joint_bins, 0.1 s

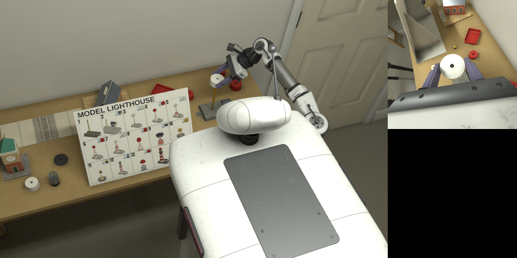R joints 85 96 -80 95 -42 82 -67, 690 -158 203, 12 70 -70, 98 -18 0, 56. Torso joints 633. Base. Camera -449 451 1548, 55 -26 -79, -33 -94 7

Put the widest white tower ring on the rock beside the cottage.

128 128 128 128 128 128 128 108 128 128 128 128
